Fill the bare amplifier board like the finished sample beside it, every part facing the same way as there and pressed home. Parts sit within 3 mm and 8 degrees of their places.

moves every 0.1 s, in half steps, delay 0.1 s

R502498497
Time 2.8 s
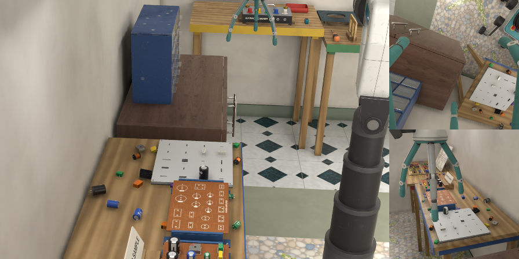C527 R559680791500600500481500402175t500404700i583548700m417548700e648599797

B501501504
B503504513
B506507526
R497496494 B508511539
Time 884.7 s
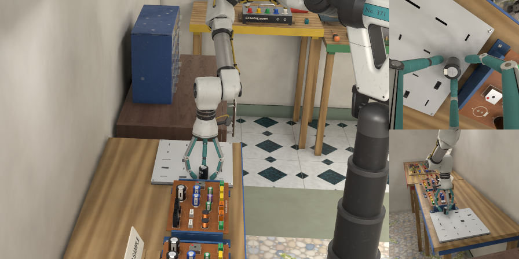C527 R514755670499600500495500400036t500475700i520512700m479512699e529624739

Rt500510499i479487491m521488491
Rt500516498m521488491
Rt500520496
Rt500523494
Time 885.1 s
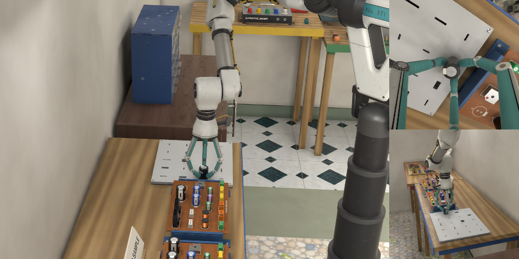C527 R514755669499600500495500400023t500478701i514508697m486508696e529624739

Rt500526491
Rm520487490
hold
Rt500507497
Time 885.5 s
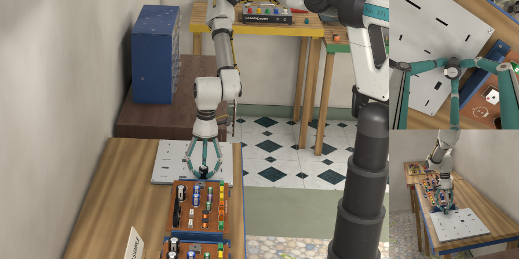C527 R514755670500600501495501400023t500481701i513510697m486510697e529624739

Rt500510496
Rt500514494
Rt500520493
R502490504500502500500t500526491
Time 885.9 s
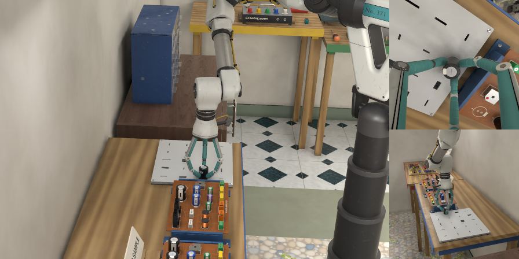C527 R514755669500600500495500400023t500478700i513508697m486508696e529624739

R502482505t500525492
R502476504
R502476501
R503482495506500501500t500506500
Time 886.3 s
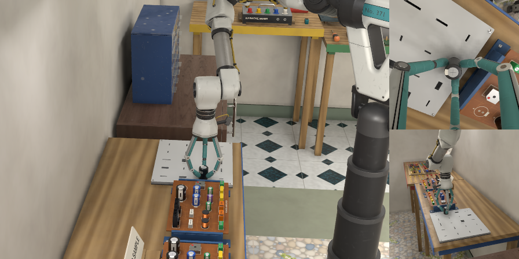C527 R514755670500600500494500400023t500481700i514511698m486511696e529623739

R502486488512500500500t500508499
R502488485513500501500t500511498
R502492492t500518495i480487490
R503492506493498501500t500525492i480489491m520489491
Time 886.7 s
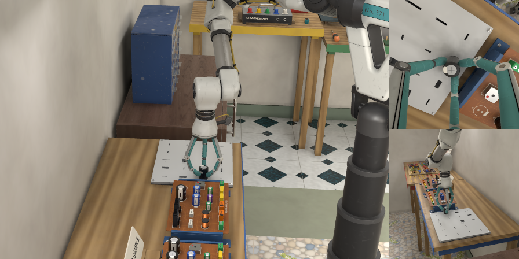C527 R514754669500600505494505400023t500478702i513508697m487508696e528626737

R504490521476498502500t500526492
R504490525474500501500
R505490519
R504490498504500500500t500504497m520484490
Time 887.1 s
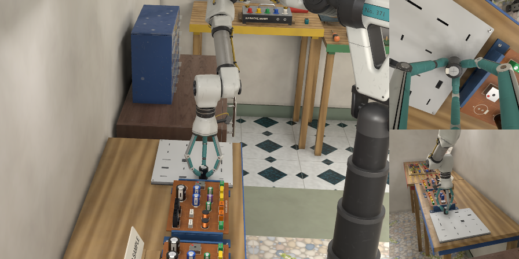C527 R514754670500600497495497400024t500482701i513513698m487513696e530620740

R502490480522500498500t500505496i481483490
R501490478526500499500t500506495
R503492486t500513494i480487491
R504492505496500500500t500520493m520489491
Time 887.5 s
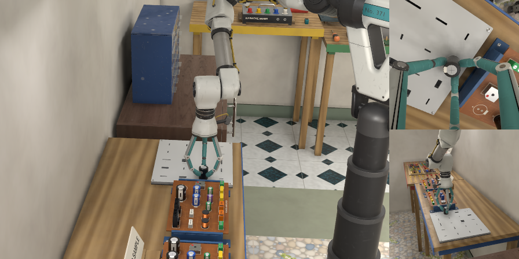C527 R514754669500600503495503400023t500477700i513508697m487508696e529625738

R506492522478500502500t500523493i479490491m520490491
R506490526474500501500
Rt500510501
R504490500504500500500t500511501i481484491m519484490
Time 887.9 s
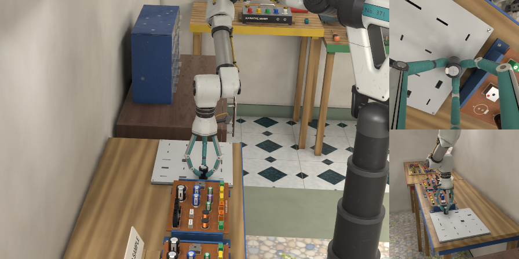C527 R514754670500600497495497400024t500482699i513512698m487512696e530620740

R503492483523500499500t500511501m519483490
R503492479526500499500t500515498
Rt500519494
R504492505495500502500t500519493i480487490m519488491
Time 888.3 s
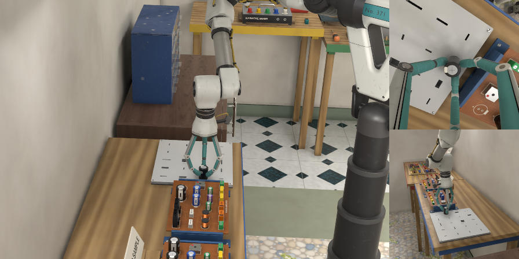C527 R514753669500600504495504400023t500479704i513509698m487509696e529625738

R505492519476500502500
R507490525473500503500
R506490522481500501500
R506490515490500501500t500504497
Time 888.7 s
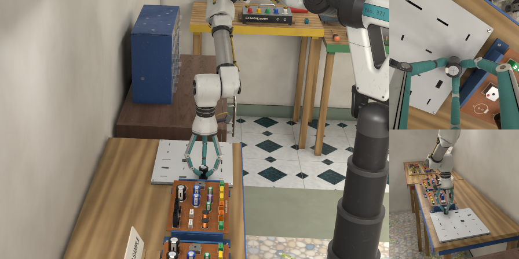C527 R514753670500600497495497400024t500482702i513512698m487512696e530620740

Rt500506496
Rt500507495
R505492512500500500500t500512494
Rt500515494
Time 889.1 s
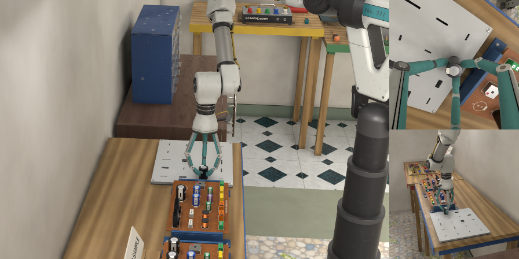C527 R514753670499600492495492400024t500481699i513512699m487512697e530617741

Rt500518495
hold
hold
R504490500509500500500
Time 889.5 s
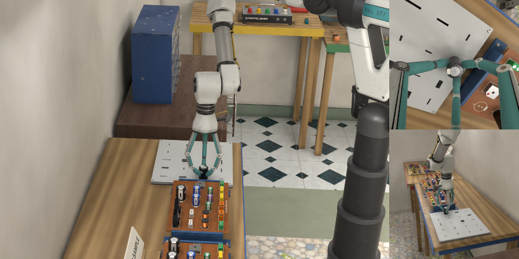C527 R514753671500600492495492400024t500483699i513514699m487514697e530617741

R503490486523500499500
R502490476531500499500
R502490476526500499500t500503501
R504492489507500499500t500507501m519486491
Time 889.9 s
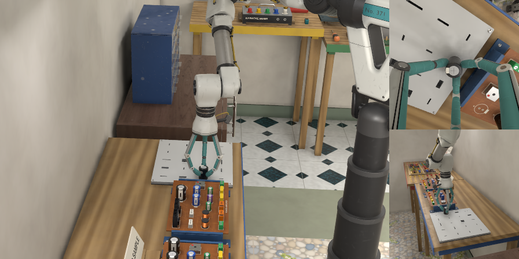C527 R514753670500600502495502400023t500481700i513512698m487512696e529623739

R505492512484500500500t500513499i479487490m520489491
R506490526471500502500t500521496i478490490m521491491
R506488526474500501500t500526492m521491491
R506488510490500501500i479487490
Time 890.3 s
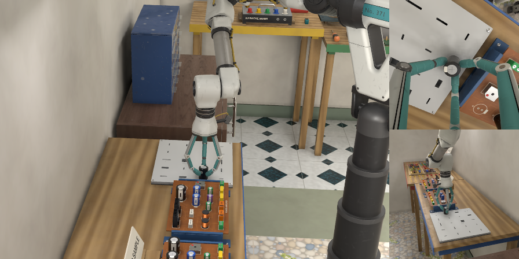C527 R514753670500600499495499400023t500480702i513511698m487511696e529621740

R504488489514500499500
R502488476528500500500
R503490474526500499500t500501498
R503490486507500499500t500503496m521486490
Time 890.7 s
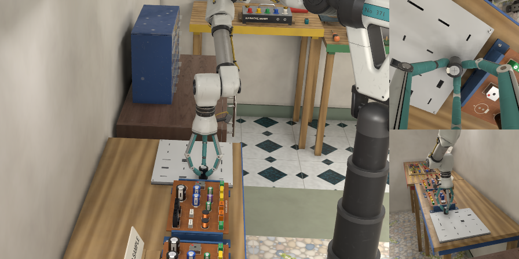C527 R514753670500600502494502400024t500483701i513513698m488514697e529623739

R505490507483500502500t500506495i478487490m522489490
R506490526471500502500t500514494i478491490m519490492
R507488529474500501500t500522493m517490492
R504488514491500500500t500523494i479489490m517487492
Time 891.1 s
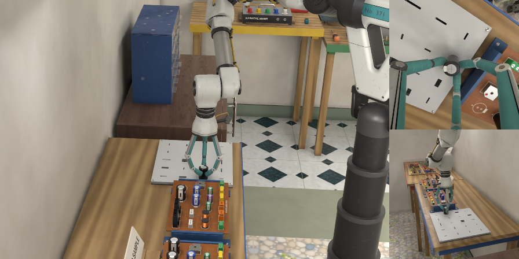C527 R514753670500600499494499400022t500478699i511511698m491512695e530621740

R502488492516500500500
R503490479528500500500t500504501
R502490476526500499500t500506501
R503492490509500500500t500511500
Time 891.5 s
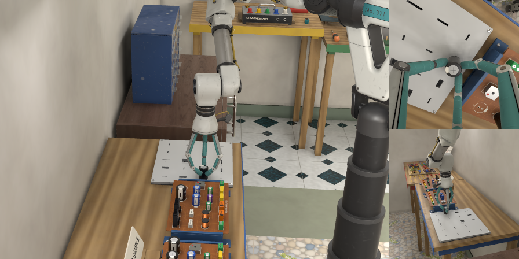C527 R514752670500600501494501400023t500480700i511512698m491514696e529623739

R504492514486500501500t500520496i479491490m518489491
R506490526471500502500t500526492
R506490526474500501500t500525492
R503488511490500501500
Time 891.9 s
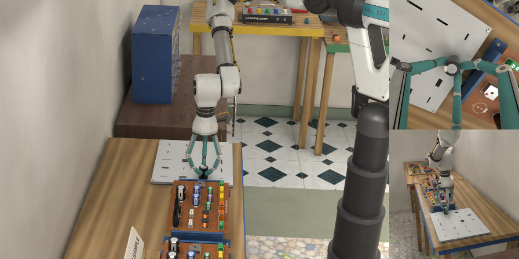C527 R514752670500600499494499400023t500480702i510514697m492514696e530621740

R501488489514500499500
R501488478526500499500
R502490476526500499500
R502490488507500499500t500505496
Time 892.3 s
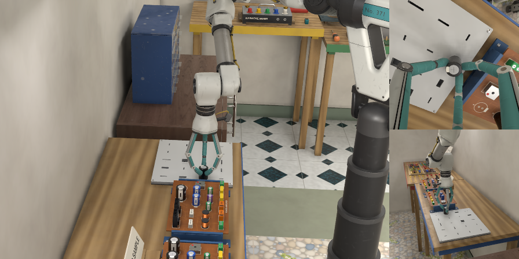C527 R514752670500600502495502400023t500482702i510515697m492516696e529623739

R505490507483500502500t500506495i479487490
R506490522471500502500i479489490m518487491
R507488529474500501500t500517494i484489492m518489491
R506488515493500501500t500523493i487488493
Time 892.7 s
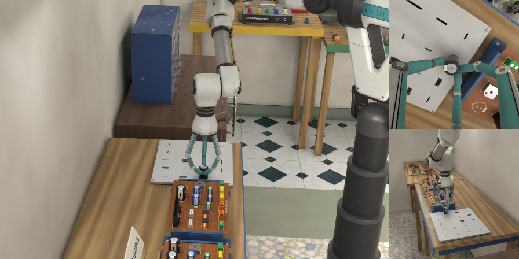C527 R514752669500600499495499400022t500477700i505514695m493513695e530621740

R503490495516500500500t500522494i488486493
R504490481528500500500
R503490479526500499500t500506500
R503492490509500500500t500511500
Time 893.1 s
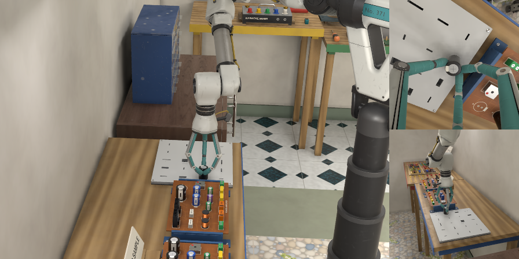C527 R514752670500600501495501400022t500480700i505516696m493515696e529622739

R505492512486500501500t500517498i487487493
R506490526471500502500t500522495i486490493m515490492
R508490527472500500500t500526492m514489493
R505490512491500500500i486486492
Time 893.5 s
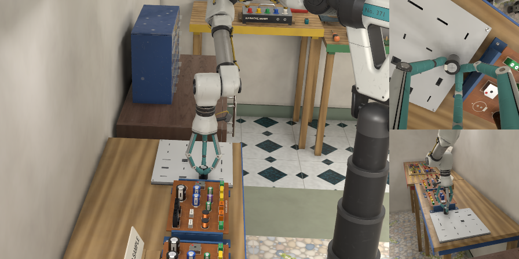C527 R514751670500600499494499400022t500479703i505515696m496515695e530621740

R503490490514500499500
R503490479528500500500
R504490477526500499500
R504492489509500500500t500506496
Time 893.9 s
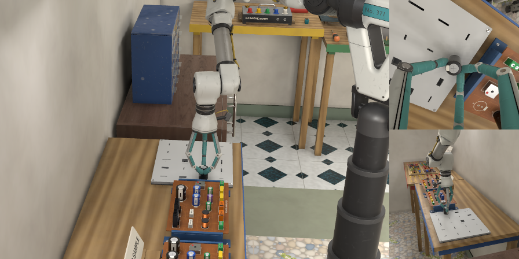C527 R514751670500600502494502400023t500481702i505516696m496516695e529622739

R506492510483500502500t500506495
R505490524471500502500i485487492m515488492
R507488529474500501500t500515494i484489492m516490492
R505488524483500502500t500522493
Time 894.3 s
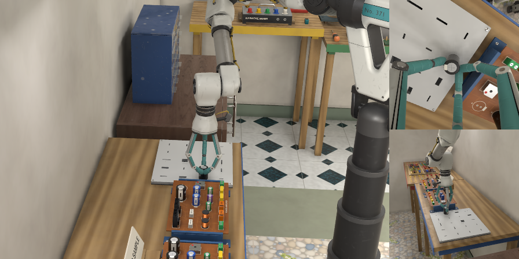C527 R514751670500600499494499400022t500477700i505514695m496514695e530620740

Rt500523493i485487492
hold
Rt500505501
Rt500506502m515484491
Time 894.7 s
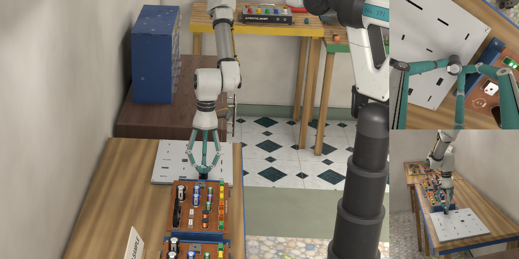C527 R514751671499600491495491401024t500483699i505519696m496519696e530614741

R505490507500500500500t500508502i486483492
Rt500512499
Rt500515495
Rt500494498i511507500m489506500
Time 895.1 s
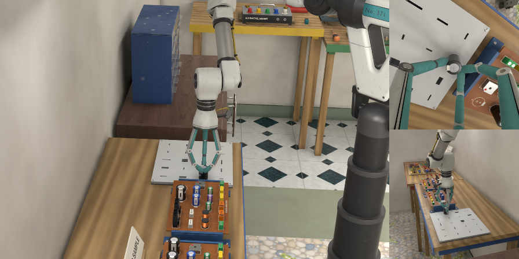C527 R514750671499600491495491401024t500481703i505517696m496518695e530614741

Rt500484500i512507499m488506499
Rt500480502i512505498m489504497
Rt500479501i515505499m485506499
Rt500485498i515501502m484501503
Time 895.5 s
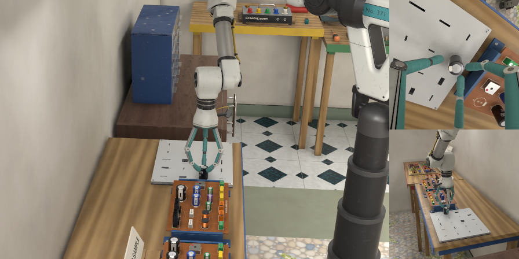C527 R514750672499600491495491401046t500467703i515524695m486523694e531613742

Rt500488497i511497504m488497505
Rt500491497i505494504m494494504
Rt500496498i501495502m498495503
Rt500499499i500497501
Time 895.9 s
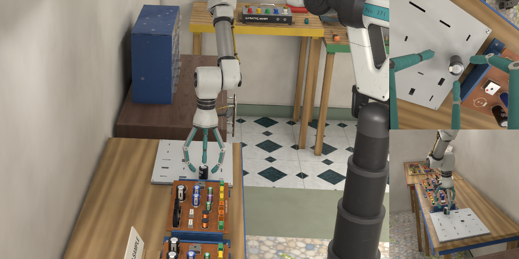C527 R514750672499600491495491401070t500449700i530522698m470521698e531613742

R503498499m500498501
Ri501499500
Rm500499500
hold
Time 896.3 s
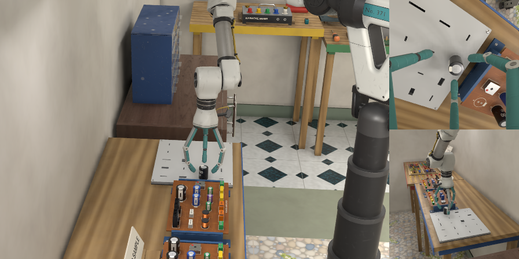C527 R514750672499600491495491401070t500448699i531518699m469518700e531613742

hold
R503500483510500499500
R502504469519498499500
R501512466517498498500
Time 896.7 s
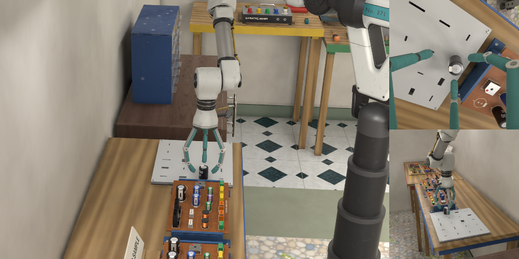C527 R514750671500600494495494400070t500448699i531518699m469518700e530614741

R501520478
R503524490
R505522496
R504514500
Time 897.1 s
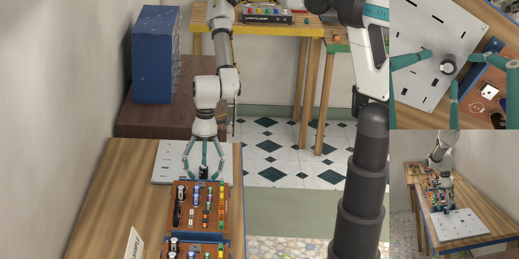C527 R514754668500600500495500400070t500448699i531518699m469518700e529625739

R503506499
hold
hold
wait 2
Rt500514500i490494500m510494500
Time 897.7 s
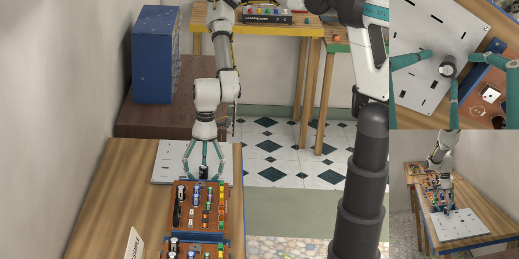C527 R514755668500600500495500400070t500448699i531518699m469518700e529627738

Rt500516502i481489497m520489496
Rt500524497i478487494m522487494
Rt500526494i478487492m522487492
Rt500526493i479488490m521488490
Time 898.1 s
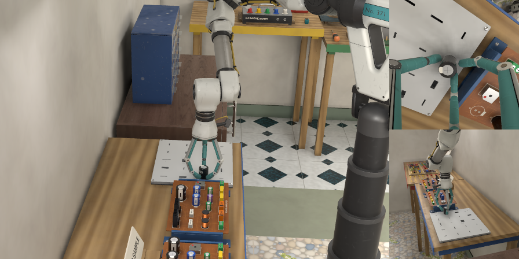C527 R514755668500600500495500400024t500470699i511507695m489506695e529627738

Rt500525492i480487490m520487490
Rt500525492
Ri483485490
hold
Ri484485491
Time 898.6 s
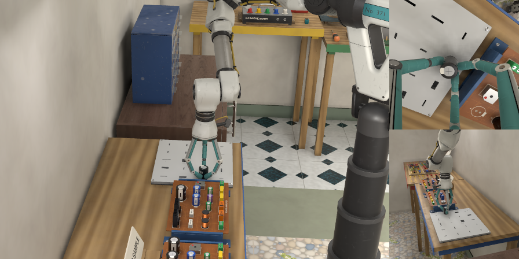C527 R514756668500600500495500400020t500473697i508508694m491507695e529627738

Rm518486490
hold
hold
R503490495504500500500
